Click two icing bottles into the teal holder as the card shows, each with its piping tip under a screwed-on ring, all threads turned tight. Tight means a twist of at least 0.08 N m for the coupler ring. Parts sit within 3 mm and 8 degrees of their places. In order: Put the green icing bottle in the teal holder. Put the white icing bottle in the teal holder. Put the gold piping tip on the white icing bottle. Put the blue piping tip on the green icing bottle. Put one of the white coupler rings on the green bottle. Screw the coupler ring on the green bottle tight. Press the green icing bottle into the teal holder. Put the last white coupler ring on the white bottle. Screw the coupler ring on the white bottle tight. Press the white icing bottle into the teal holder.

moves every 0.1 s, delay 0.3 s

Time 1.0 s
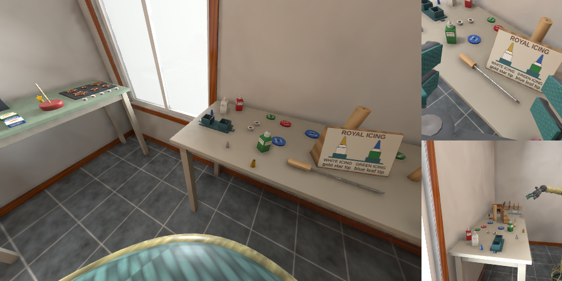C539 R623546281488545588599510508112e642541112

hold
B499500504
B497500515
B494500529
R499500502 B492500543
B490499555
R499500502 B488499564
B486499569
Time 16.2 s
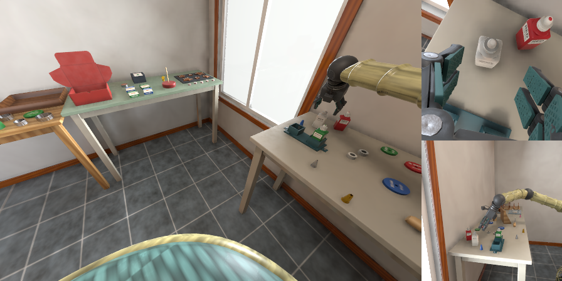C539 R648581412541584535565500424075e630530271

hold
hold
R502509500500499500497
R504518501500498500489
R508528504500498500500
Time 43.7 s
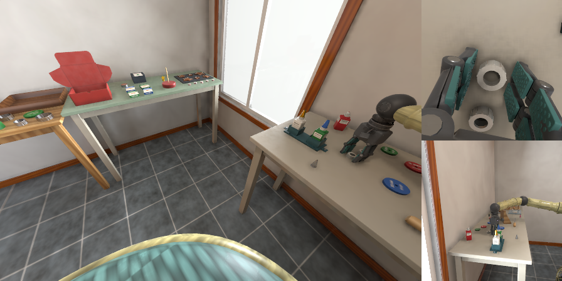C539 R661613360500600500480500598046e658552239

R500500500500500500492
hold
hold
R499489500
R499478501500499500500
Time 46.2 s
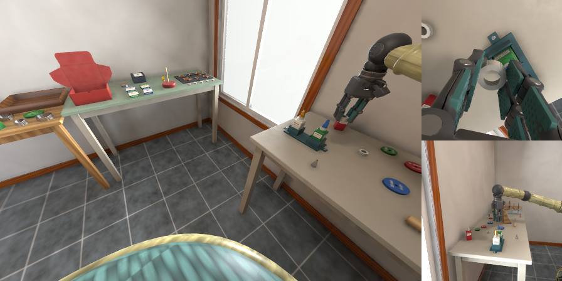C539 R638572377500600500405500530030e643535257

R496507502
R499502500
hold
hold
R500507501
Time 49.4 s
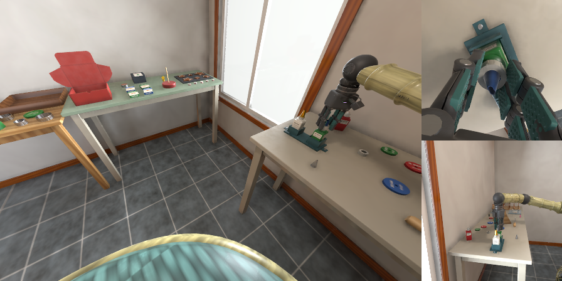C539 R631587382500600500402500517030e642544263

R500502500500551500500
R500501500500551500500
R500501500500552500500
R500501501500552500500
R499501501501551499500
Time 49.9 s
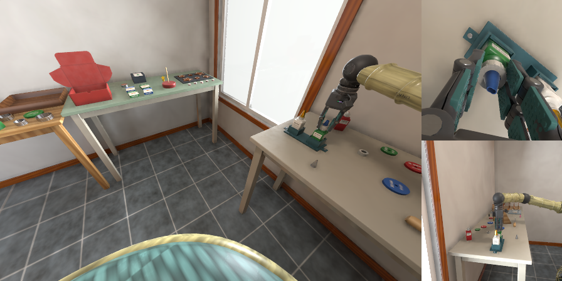C539 R631587382500600500428500569030e642542263

R499501501501551499500
R500501501501551500500
R500501501501551500500
R500501501501552500500
R500501501501552499500
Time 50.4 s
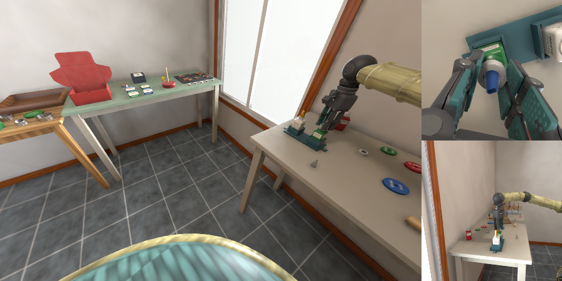C539 R631587382500600499515501599030e640538263

R500501501501553499500
R500501501501554499500
R500501501502554499500
R500501501501554499500
R500501501501554500500
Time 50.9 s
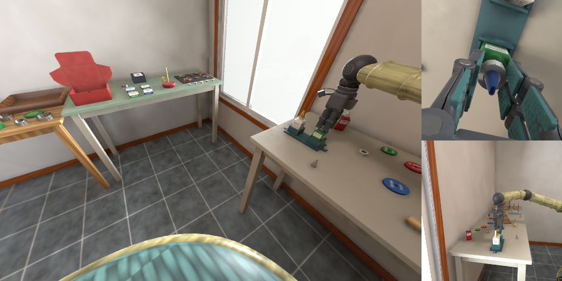C539 R631587382500600499590501544030e639533263

R500501501501554500500
R500501501501553499500
R500501501501553499500
R500501501501554500500
R501500501501554500500
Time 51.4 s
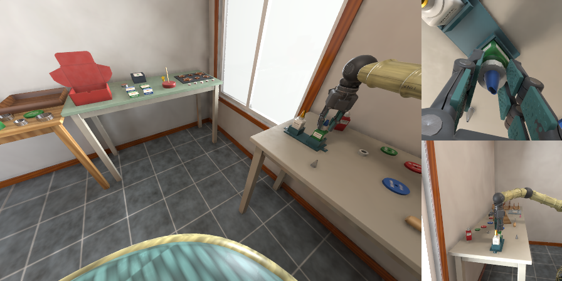C539 R631588382500600500585500448030e636527262

R501500501500554500500
R500500501500553500500e493490501
R500500500501553499500
R500500500501554499500
R500500500501554499500
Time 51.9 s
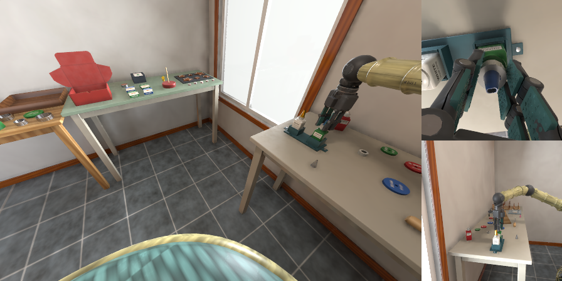C539 R631588382499600499502499400030e632521262

R501500501501553500500
R501499500501541500510
R501499500500521500500
hold
hold
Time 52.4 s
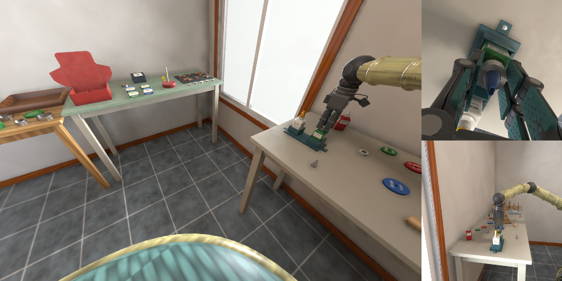C539 R631588382500600500418499442030e628514263

hold
R499500500
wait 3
R500500500500478500500
R500500500500456500500
R500501500500447500500
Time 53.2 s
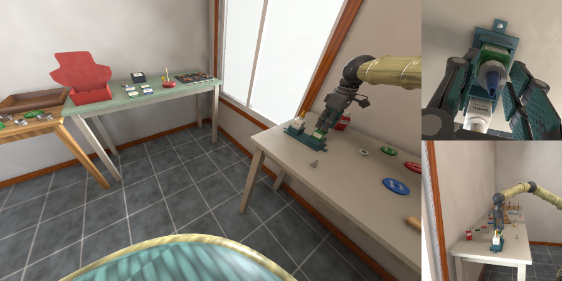C539 R631588382500600499413500451040e626513263

R500500500500446500500
R500500500500446500500
R500500500500447500500
R500500500499447500500
R499500500499447500500
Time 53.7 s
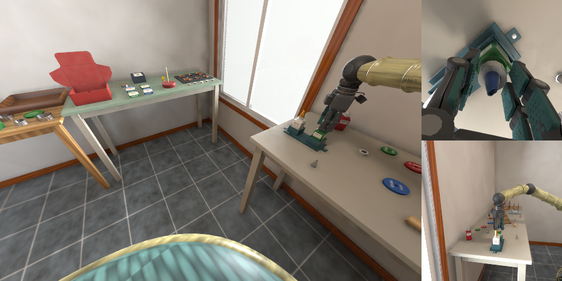C539 R631588382500600500467500406040e631518262

R499500500500447500500
R500500500500446500500
R500500500500446500500
R499501500500447500500
R500500500499447500500
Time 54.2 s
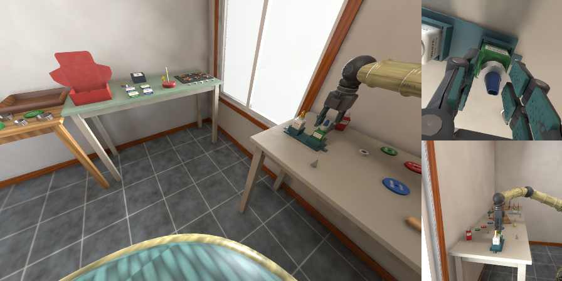C539 R631588382500600500561500421040e635525262

R500499500499447500500
R499500500500446500500
R500500500500446500500
R500500500499446500500
R500501500499447500500
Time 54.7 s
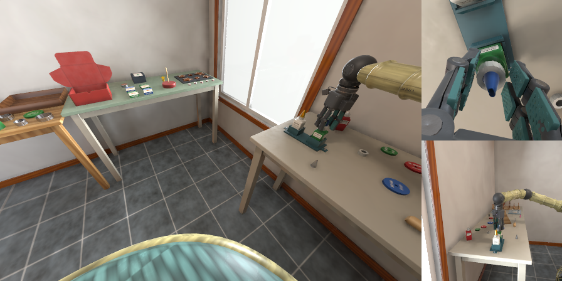C539 R631588383500600500600500508040e638531262

R499500500500448500500
R500499500500449500500
R500500500499449500500
R499501501499449500500
R499500500500449500500
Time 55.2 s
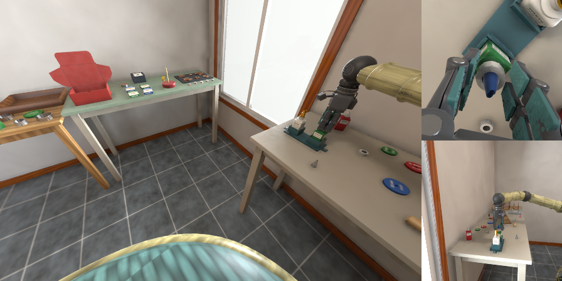C539 R631588382500600500548500588040e640536262

R500500499500449500500
R500500500499449500500
R499500501499449500500
R499500501500449500500
R500499499500449500500
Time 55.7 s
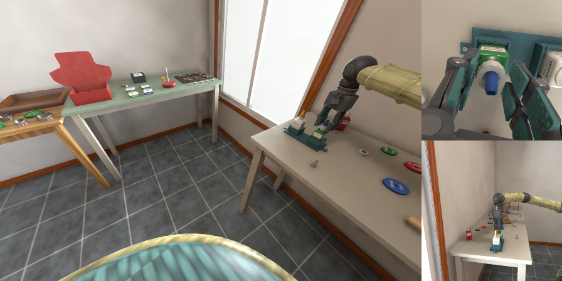C539 R631588382500600500456500590040e641540263

R500500499500461500500
R499500500500480500500
hold
hold
R500500500500501500484
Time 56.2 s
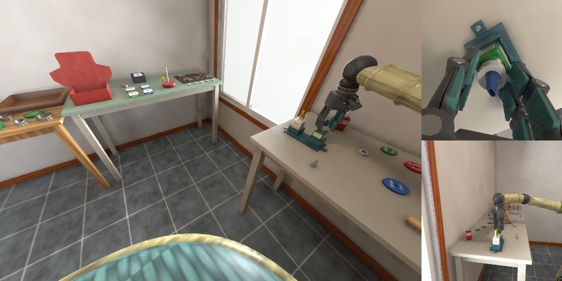C539 R631588382500600500402500522040e642543263

hold
hold
hold
hold
R499500500500500500492
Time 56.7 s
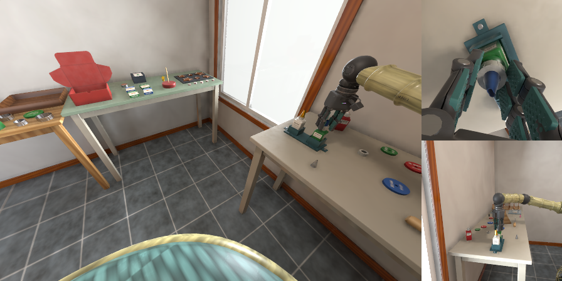C539 R631588382500600500402500518031e642544263

hold
hold
R500500500500521500500
R500500500500542500500
R499500500500550500500
R499500500500551500500e499498500
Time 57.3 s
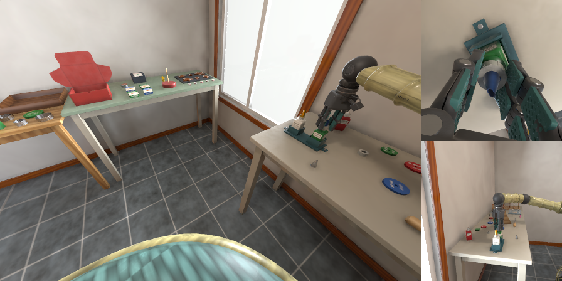C539 R631588382500600500402500518030e642544263

R499500500500551500500
R499500500501551500500
R499500500501551500500
R499500501501551500500
R499500501501551500500
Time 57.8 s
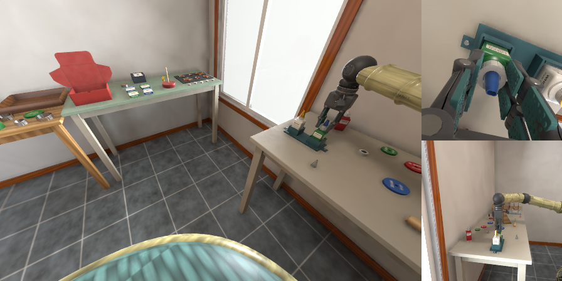C539 R631588382500600499450501587030e641541263

R499500501501551500500
R499500501501552500500
R499500501501553499500
R499500501501553499500
R499500501501553499500
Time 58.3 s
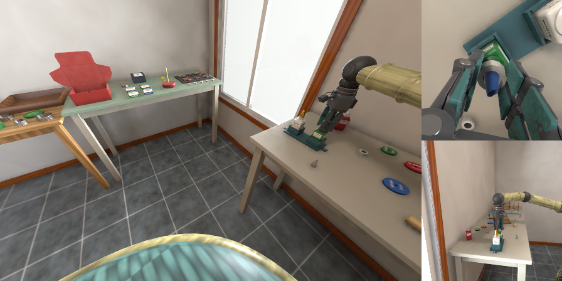C539 R631588382500600499542501591030e640537263

R500500501502553499500
R500500501502554499500
R500500501501554500500
R500500501501554500500
R500500501501554499500
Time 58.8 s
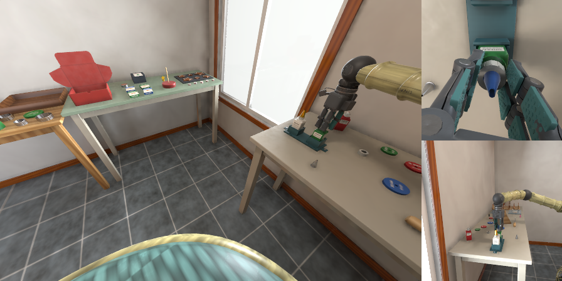C539 R631588382500600499599500515030e638532263

R500500500501553499500
R500500500501553500500
R500500501501554500500
R500500501500554500500
R500500501500553500500
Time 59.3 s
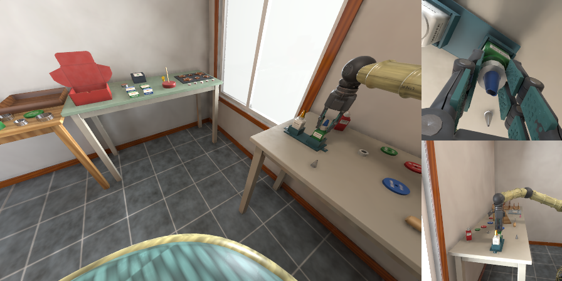C539 R631588382500600500566500425030e636526262

R500500500501554499500
R500500500501554499500
R500499500500553500500
R500499501500553500500
R500499501501542500510
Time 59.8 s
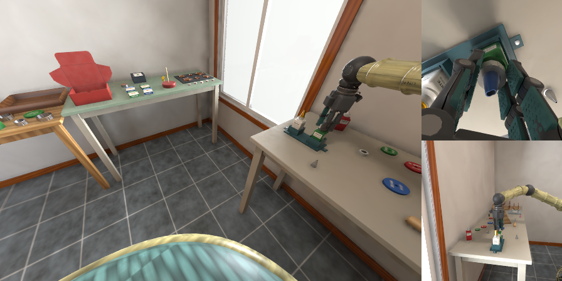C539 R631589382500600500472500404030e631519262

R500499500501521500500
hold
hold
R500500500
hold
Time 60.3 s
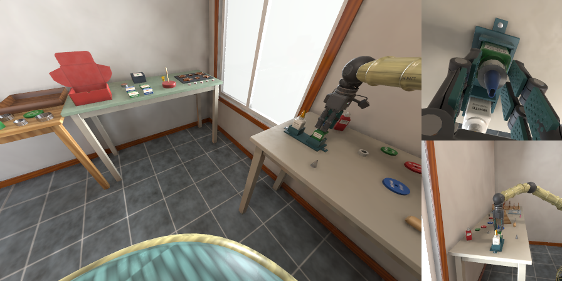C539 R631589383500600500413500451041e627514263

hold
R500500500500478500500
R500500500499455500500
R500500500499447500500
R500500500500446500500
R499500500500446500500
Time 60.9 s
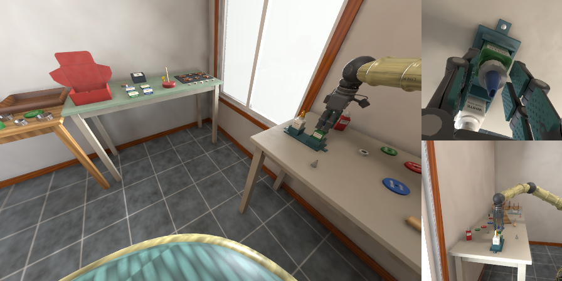C539 R631589382500600500426500433040e628515263

R499500500500446500500
R500501500500446500500
R500500500500446500500
R500500500499447500500
R499500500499447500500
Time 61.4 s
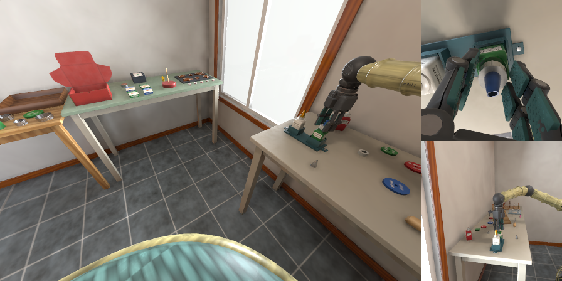C539 R631589383500600500517500401040e633522262

R499500500500446500500
R499500500500446500500
R500499500500447500500
R500500500499448500500
R500500500499449500500
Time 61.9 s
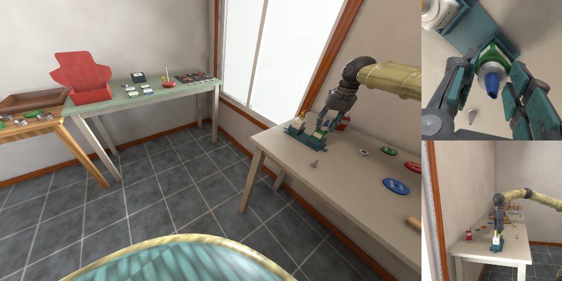C539 R631588382500600500592500461040e637529262

R500500500500449500500
R500500500500449500500
R500500500500449500500
R499500500499449500500
R499500500499448500500
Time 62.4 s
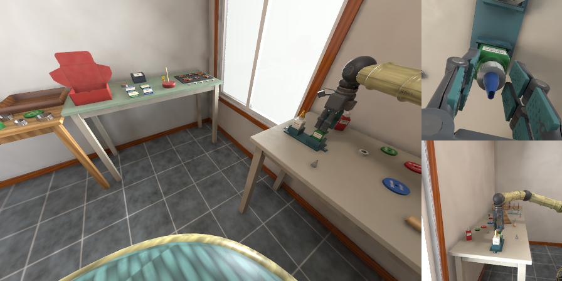C539 R631588382500600500584500554040e639534262

R499500500499448500500
R500500500500449500500
R500500500500449500500
R499500500499449500500
R499500500499448500500
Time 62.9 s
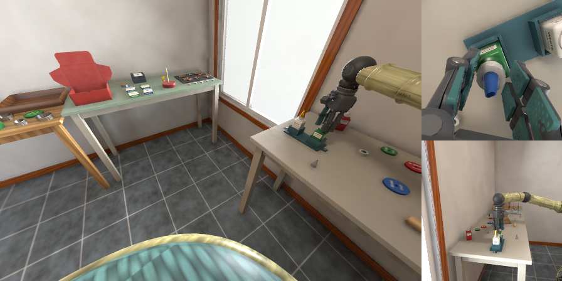C539 R631588382500600500504500600040e641538263

R500500500500448500500
R500499500500449500500
R500499500499449500500
R499500500499455500500
R499501500500474500500
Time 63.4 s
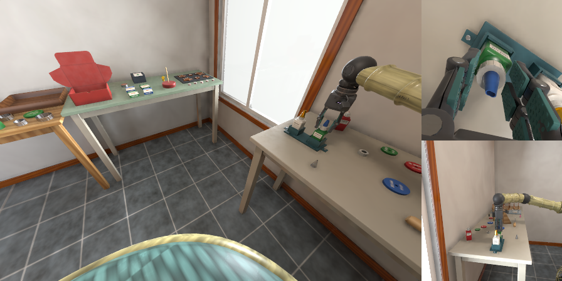C539 R631588382500600500421500561040e642542263

R500500500
hold
R499499500500500500484
R499500500
R500500500
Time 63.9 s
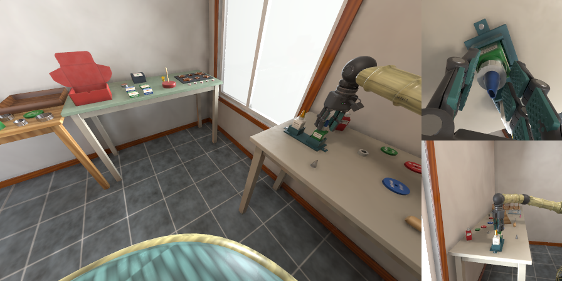C539 R631588382500600500401500514040e642544263

hold
hold
R499500500500500500493
hold
hold
R499500500500521500500
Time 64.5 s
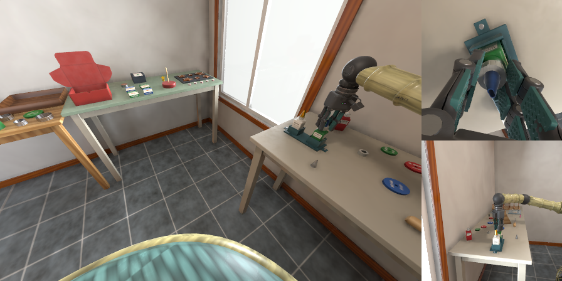C539 R631588382500600500401500514029e642544263

R500500500500543500500
R499500500500551500504e499498500
R499500500500550500500
R499500500501551500500
R499500500501551500500
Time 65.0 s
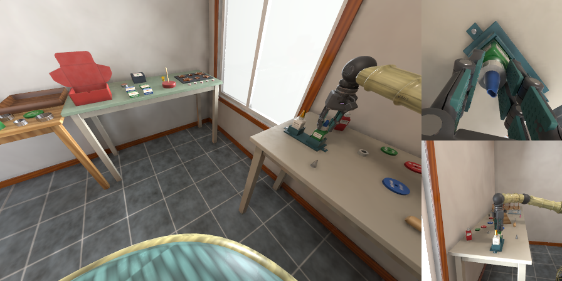C539 R631588382500600500414500552029e642543263

R499500501500551500500
R499500501500551500500
R499500501501551500500
R499500500501551500500
R499500501501551500500
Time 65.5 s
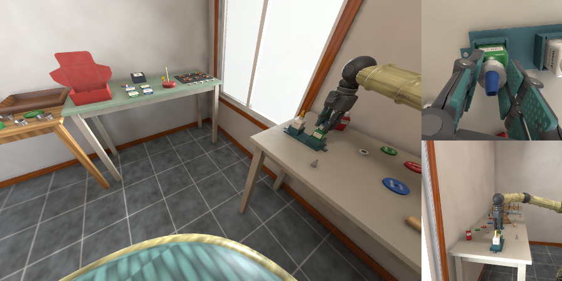C539 R631588382500600499492501600029e641540263

R499500501501551500500
R500500501501551499500
R500500501501552499500
R500500501501553499500
R500500501502554499500
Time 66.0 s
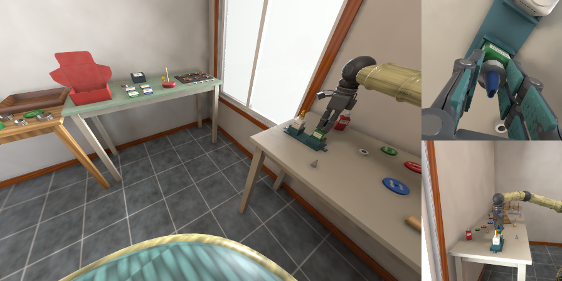C539 R631588382500600499577501564029e640536263

R500500500502554499500
R500500500501554500500
R501499501501553500500
R500499501500553500500
R500499500501554500500
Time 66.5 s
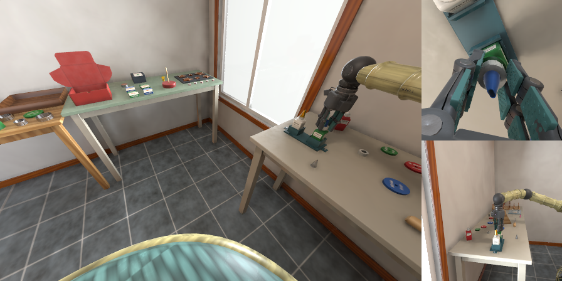C539 R631589382500600500596500471029e638530262

R500501500501554499500
R500500500501554499500
R500500501500553500500
R500500501500554500500
R500500501501554500500
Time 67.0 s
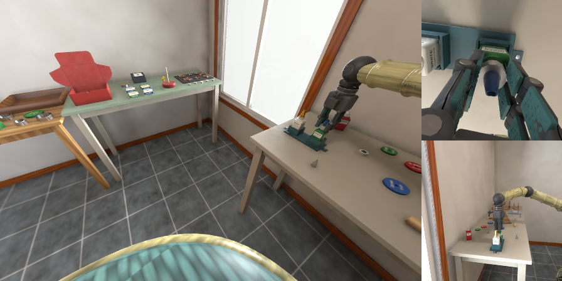C539 R631588382500600500527500404029e635524262

R500500501501555500500
R500499501501555500490
R500499501500545499528
R500499501500524499500
hold
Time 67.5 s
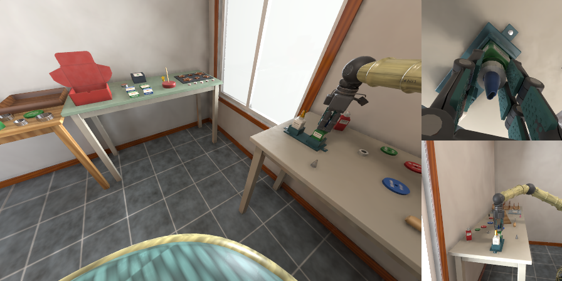C539 R631589382499600500435499424030e630517263

R500500500
hold
hold
hold
R500506500
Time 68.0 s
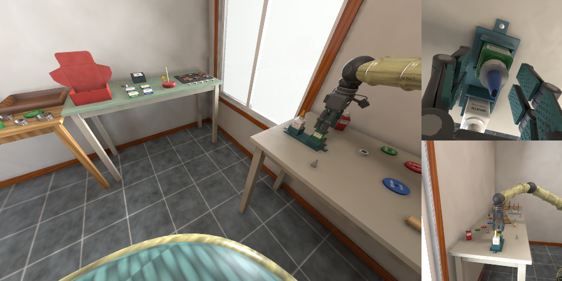C539 R631589383500600500415500448058e627514263

R500512500
R500518500
R500520499500501500500
R500517499
R500511500
R500505500
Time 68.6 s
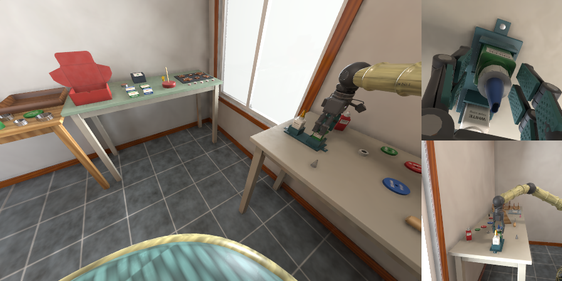C539 R631594383500600500415500448058e628516264

R499501500
hold
R500499500500500500478
hold
hold
hold
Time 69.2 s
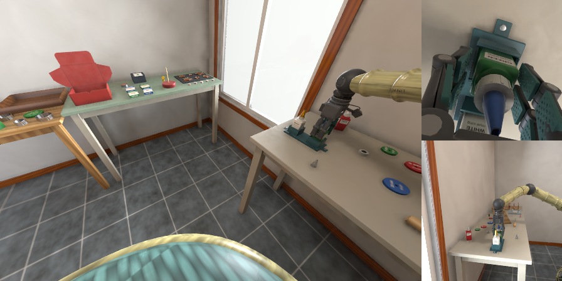C539 R631599382500600500414500448058e629518264

R500501501
R500505500
R500509500
R500513500500500500490
R500516501
R501516501
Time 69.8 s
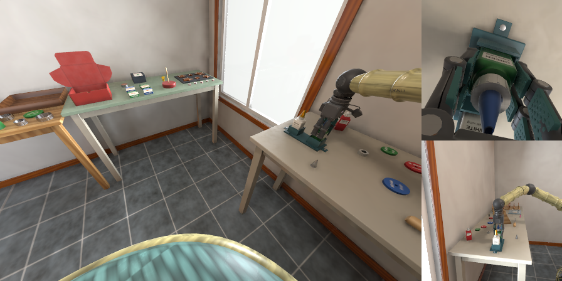C539 R631599382500600500414500448044e629518264

hold
hold
hold
hold
hold
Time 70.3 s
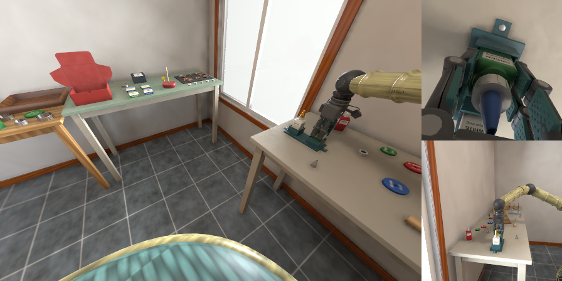C539 R631599383500600500414500448044e630518265

R501507501
R501499501
R501497501
hold
hold
hold
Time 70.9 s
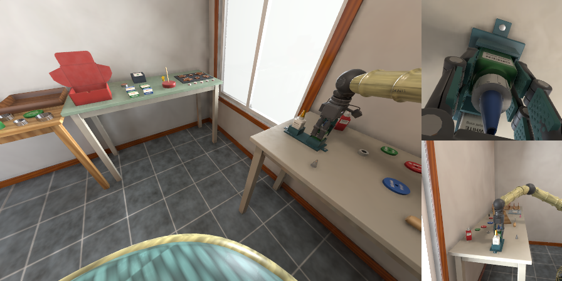C539 R631599382500600500414500448043e629517264

hold
hold
hold
R501497501500500500516
hold
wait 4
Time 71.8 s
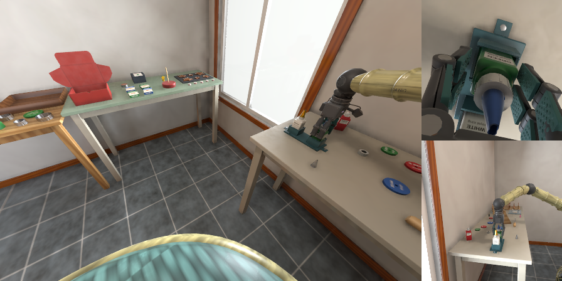C539 R631598382500600500414501448060e629517264

hold
R500490500
R500477500
R499462500
R500453499
R509451496500498500500
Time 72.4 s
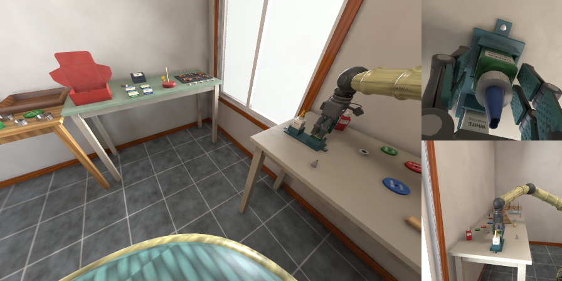C539 R631595382500600500414500448060e628517264

R519458492499493500500
R532480488499477500500e515508489
R540503485499461501500e529525486
R542519485499453501500
R539524486500452500500
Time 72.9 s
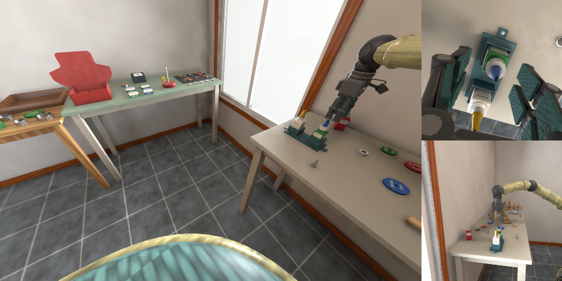C539 R637572380501600500419500441060e626509261

R533524487500452500500
R532524487500452500500
R533525487500453499500
R533526487500453499500
R531526488500454500500
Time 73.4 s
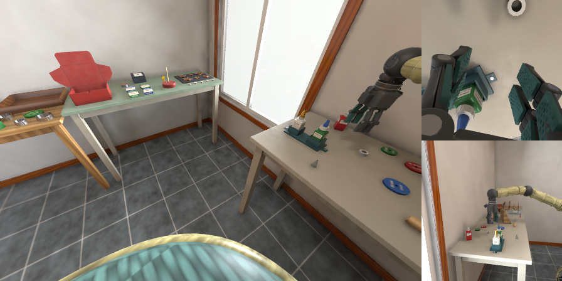C539 R657582372499600500493500400060e640523254

R531528489500458500500
R526526490500468500500
R516519493500484499500
R507511497500495499500
R502505499
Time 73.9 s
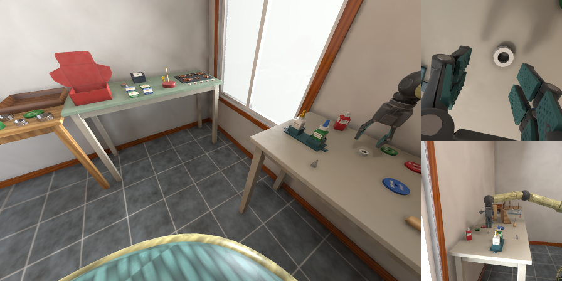C539 R675597366499600500568501427060e649535248

hold
hold
hold
hold
hold
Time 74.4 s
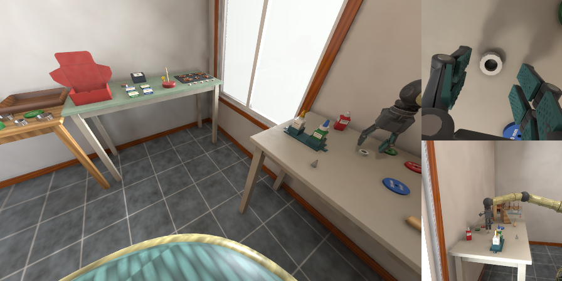C539 R678602364500600500574500433060e651539247

R499500501
hold
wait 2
R499508500500500500492
R499517500500500500486
R500522499
